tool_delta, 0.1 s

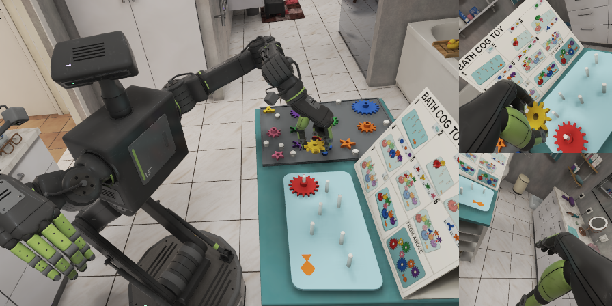R -319 405 298, 0 100 0, 88 0 -47, 96, tips 15 -12 123, 21 106 124, 4 106 125, -13 107 122, -28 104 102. L 157 574 673, -2 99 -11, -90 3 43, 21, tips 15 -21 124, 15 -68 125, 6 -45 63, -10 -42 56, -22 -42 51. Base. Camera 738, -8 64 76, 99 12 0

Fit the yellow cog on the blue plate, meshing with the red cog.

R500500500500500500500 L521498494498519501485t501485497i502513497m500500500r500500500l500500500 B500500500
